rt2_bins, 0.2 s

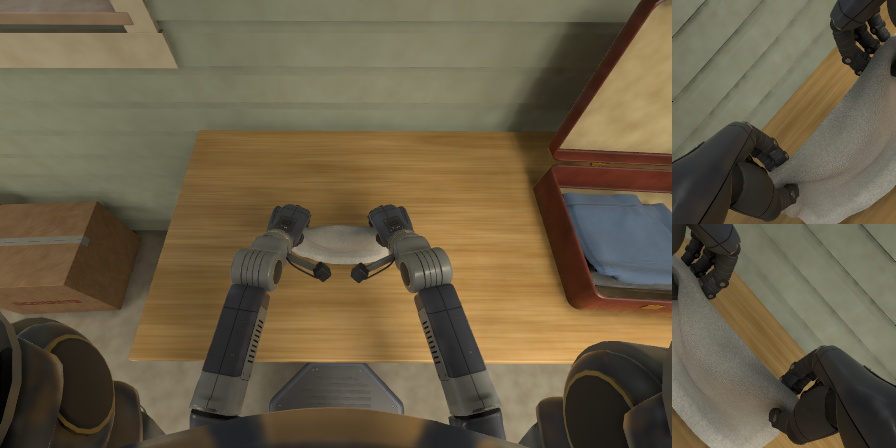R 451 -91 913, 30 0 -95, 91 31 28, 12, tips 15 34 124, 21 60 126, 4 61 126, -13 55 122, -28 57 109. L 448 90 913, 29 1 -96, -92 26 -28, 11, tips 15 -34 124, 21 -60 125, 4 -59 125, -13 -55 122, -28 -57 109. Base. Head 1 60. Camera 98 1 1560, 50 1 -87, 2 -100 0

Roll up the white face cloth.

0 129 128 129 128 127 128 226 128 128 128 128 128 128 128 128 128 128 128 128 128 128 128 129 128 129 128 127 128 228 129 129 129 128 128 128 128 128 128 128 128 128 128 128 128 128 128 128 128 128
